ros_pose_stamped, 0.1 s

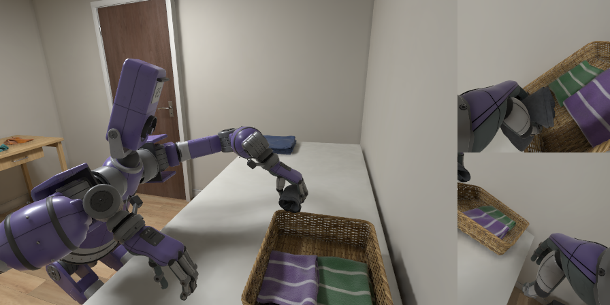R 458 -298 967, 17 0 -99, 99 0 17, 47, tips 15 16 124, 21 77 125, 4 78 125, -12 78 121. L 633 139 957, 9 0 -100, -100 -4 -9, 20, tips 15 -30 125, 21 -64 125, 4 -65 125, -13 -60 122. Base. Camera 738 -693 1393, -34 89 -30, 94 34 -5
right_pose: {position: {x: 0.4581, y: -0.2977, z: 0.9673}, orientation: {x: 0.703, y: 0.706, z: 0.059, w: 0.061}}
right_gripper: {position: 0.0469}
right_thumb: {thumb_x: 0.0148, thumb_y: 0.0156, thumb_z: 0.1241}
right_index: {index_x: 0.0208, index_y: 0.0773, index_z: 0.1251}
right_middle: {middle_x: 0.0043, middle_y: 0.0777, middle_z: 0.1249}
right_ring: {ring_x: -0.0123, ring_y: 0.0780, ring_z: 0.1215}
left_pose: {position: {x: 0.6327, y: 0.1392, z: 0.9566}, orientation: {x: -0.721, y: 0.691, z: -0.030, w: 0.031}}
left_gripper: {position: 0.0202}
left_thumb: {thumb_x: 0.0147, thumb_y: -0.0297, thumb_z: 0.1247}
left_index: {index_x: 0.0212, index_y: -0.0644, index_z: 0.1251}
left_middle: {middle_x: 0.0044, middle_y: -0.0653, middle_z: 0.1250}
left_ring: {ring_x: -0.0129, ring_y: -0.0601, ring_z: 0.1218}
base: {forward: 0.0000, left: 0.0000, turn_left: 0.000}

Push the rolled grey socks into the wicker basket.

right_pose: {position: {x: 0.4581, y: -0.2977, z: 0.9674}, orientation: {x: 0.703, y: 0.706, z: 0.059, w: 0.061}}
right_gripper: {position: 0.0473}
right_thumb: {thumb_x: 0.0151, thumb_y: 0.0148, thumb_z: 0.1239}
right_index: {index_x: 0.0207, index_y: 0.0782, index_z: 0.1259}
right_middle: {middle_x: 0.0046, middle_y: 0.0780, middle_z: 0.1250}
right_ring: {ring_x: -0.0123, ring_y: 0.0781, ring_z: 0.1214}
left_pose: {position: {x: 0.6482, y: 0.1392, z: 0.9530}, orientation: {x: -0.720, y: 0.693, z: -0.030, w: 0.031}}
left_gripper: {position: 0.0190}
left_thumb: {thumb_x: 0.0144, thumb_y: -0.0304, thumb_z: 0.1243}
left_index: {index_x: 0.0212, index_y: -0.0637, index_z: 0.1249}
left_middle: {middle_x: 0.0044, middle_y: -0.0652, middle_z: 0.1250}
left_ring: {ring_x: -0.0129, ring_y: -0.0606, ring_z: 0.1216}
